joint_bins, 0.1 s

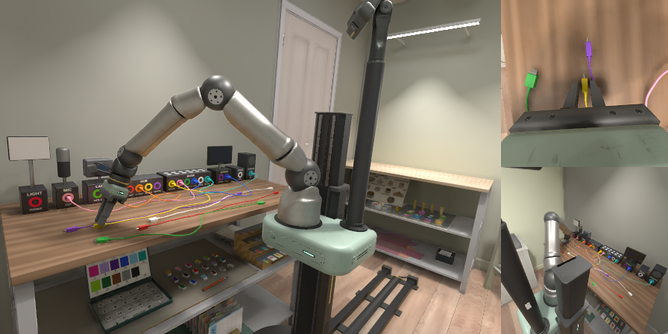R joints 26 46 -25 91 57 41 -84, 551 -396 25, 42 -1 -91, -2 -100 0, 21. Torso joints 466. Base. Camera 783 491 364, -70 -70 -17, -71 70 6

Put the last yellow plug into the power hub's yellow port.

128 128 128 128 128 128 127 48 128 128 128 128
